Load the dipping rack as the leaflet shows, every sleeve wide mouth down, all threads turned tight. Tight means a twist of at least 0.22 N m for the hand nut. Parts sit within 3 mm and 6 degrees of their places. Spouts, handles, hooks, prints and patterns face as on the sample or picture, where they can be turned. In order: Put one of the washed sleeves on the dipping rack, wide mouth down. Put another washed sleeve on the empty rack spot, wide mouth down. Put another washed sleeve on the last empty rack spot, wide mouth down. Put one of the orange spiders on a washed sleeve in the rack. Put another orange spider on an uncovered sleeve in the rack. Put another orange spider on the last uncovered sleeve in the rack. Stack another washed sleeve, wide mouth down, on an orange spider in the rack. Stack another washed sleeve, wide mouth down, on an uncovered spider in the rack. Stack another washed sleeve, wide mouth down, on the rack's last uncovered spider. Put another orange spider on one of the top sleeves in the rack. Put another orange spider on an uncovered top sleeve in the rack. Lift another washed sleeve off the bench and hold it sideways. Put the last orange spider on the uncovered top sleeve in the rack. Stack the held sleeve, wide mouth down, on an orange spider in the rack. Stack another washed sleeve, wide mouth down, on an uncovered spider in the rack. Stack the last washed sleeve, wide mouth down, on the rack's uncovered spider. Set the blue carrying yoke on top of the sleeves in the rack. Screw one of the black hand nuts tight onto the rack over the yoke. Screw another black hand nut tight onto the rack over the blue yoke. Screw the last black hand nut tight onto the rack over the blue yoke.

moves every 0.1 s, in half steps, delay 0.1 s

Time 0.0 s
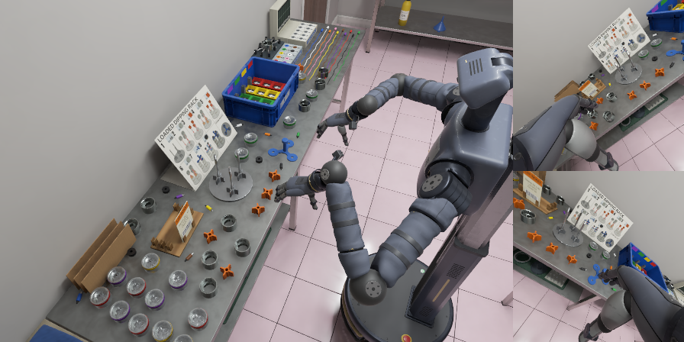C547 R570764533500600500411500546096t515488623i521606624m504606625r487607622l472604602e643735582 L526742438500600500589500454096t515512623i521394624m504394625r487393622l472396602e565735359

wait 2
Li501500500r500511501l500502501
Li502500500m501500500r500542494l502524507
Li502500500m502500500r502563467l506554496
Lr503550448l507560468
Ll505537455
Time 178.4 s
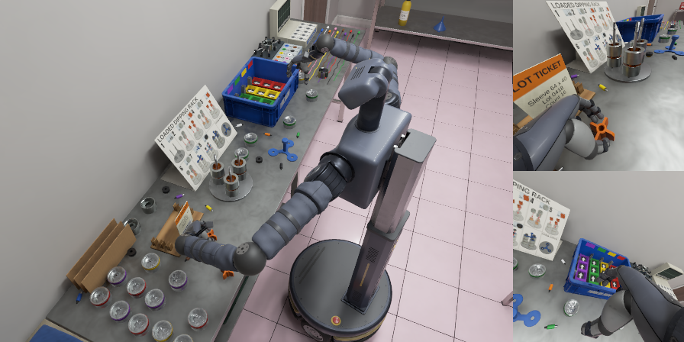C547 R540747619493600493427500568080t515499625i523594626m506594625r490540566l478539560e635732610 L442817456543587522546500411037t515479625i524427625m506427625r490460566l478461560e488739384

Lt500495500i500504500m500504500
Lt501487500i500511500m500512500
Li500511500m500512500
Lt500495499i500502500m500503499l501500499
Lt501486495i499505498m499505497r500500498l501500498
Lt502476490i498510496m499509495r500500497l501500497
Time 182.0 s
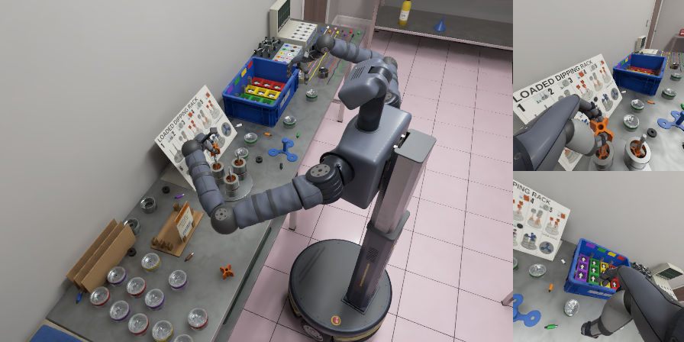C547 R540747619493600493427500568080t515499625i523594626m506594625r490540566l478539560e635732610 L447770531545584532548508412017t515468624i523436625m506436625r490457555l478458551e468744422

hold
hold
hold
L501500497
hold
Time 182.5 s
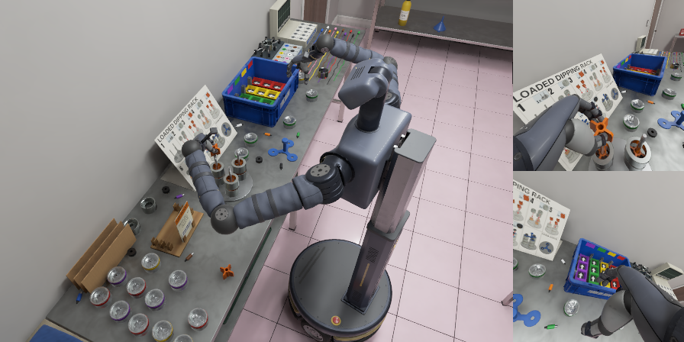C547 R540747619493600493427500568080t515499625i523594626m506594625r490540566l478539560e635732610 L447770531545584532548508412017t515468624i523436625m506435625r490457555l478458551e468744422

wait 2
L500500500499500498500
L500502500499496496500
L498502501499494496500
L497504499501494496500
L497504499501494496500
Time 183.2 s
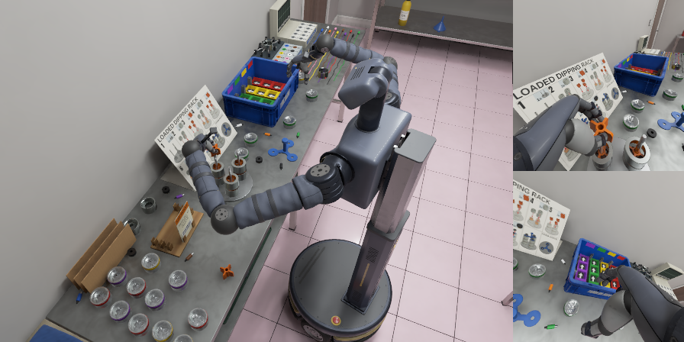C547 R540748619493600493427500568080t515499625i523594626m506594625r490540566l478539560e635732610 L447771531545583532550506414017t515468624i523436625m506435625r490457555l478458551e468744422

L499504498499494496500
L500506500
L500508500t502483495
L500510500
L500510500
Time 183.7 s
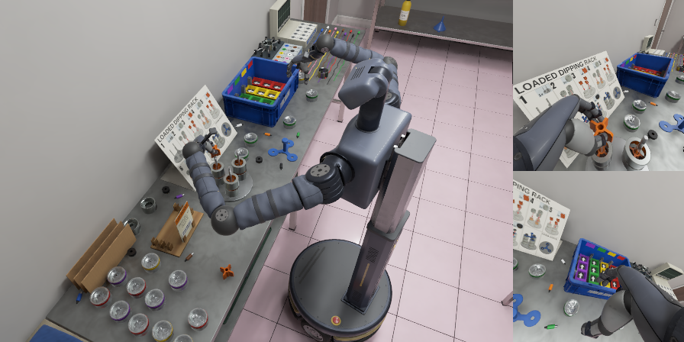C547 R540747619493600493427500568080t515499625i523594626m506594625r490540566l478539560e635732610 L446772531546582533553505415017t515468624i523437625m506436625r490457555l478458551e468744421

L500508500
Li500507497m500510495
Lt502483495i500506498
hold
Lt502483494i499507498
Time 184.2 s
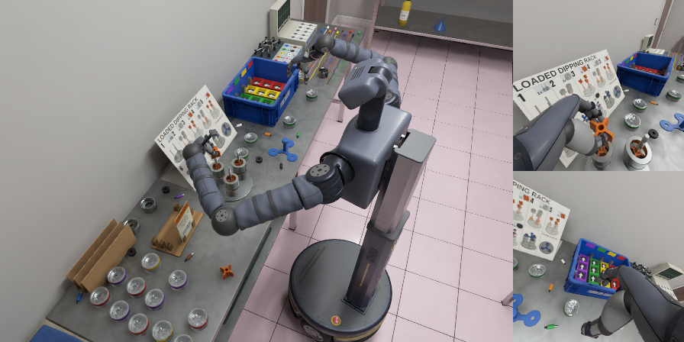C547 R540747619493600493427500568080t515499625i523594626m506594625r490540566l478539560e635732610 L446774531546582533553504415017t515469624i524437625m507436625r490457555l478458551e468745421

L502512499
L502536499
L500556500
L499564498502498499500t502482494m498511495
L501558497
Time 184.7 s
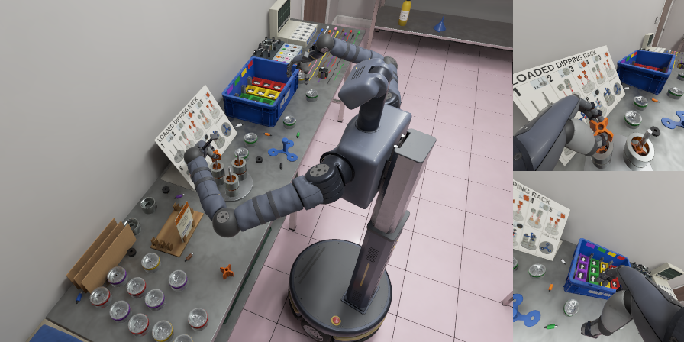C547 R540747619493600493427500568080t515499625i523594626m506594625r490540566l478539560e635732610 L446780531546582533553504415017t515468624i523437625m507436625r490457555l478458551e469748421

L501542497
L502530499t503479493i499510497m499512495
L502522499t503477491i499511496m499514494
L500514500t504474490i499513496m499515493
Lt502481494i500510497m500512495
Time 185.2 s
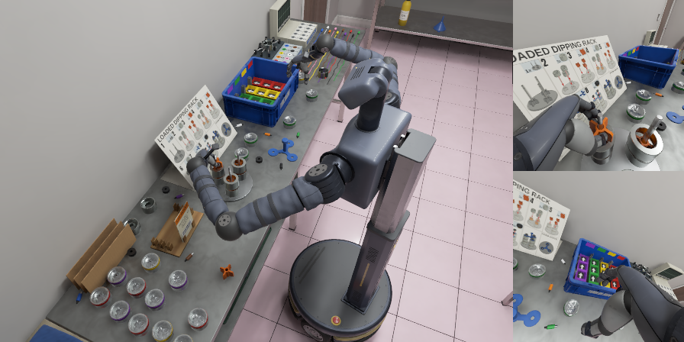C547 R540748619493600493427500568080t515499625i523594626m506594625r490540566l478539560e635732610 L447791531546582534554505416017t515468624i522436625m506436625r490457555l478458551e471753421

Li500509497
Lt502478492i500511496m500513494
Lt503476490i499512496m499514493
Lt501487496i499506498m499507497
Lt500501500i499500500m499500500
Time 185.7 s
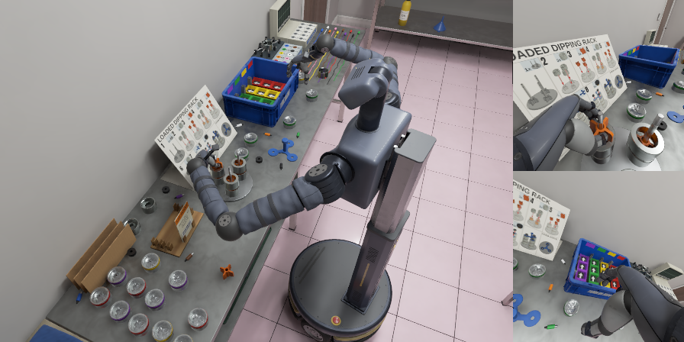C547 R540748619493600493427500568080t515499625i523594626m506594625r490540566l478539560e635732610 L446792531546582535554505416017t515468624i523436625m507436625r490457555l478458551e471753421

Lt500502500i500498500m500499500
Lt500503500i500497500m500498500
Lt500503500i500496500m500497500
Lt500509500i500491500m500492500r500501502l500501501
Lt500509500m499492500r500504504l501503503
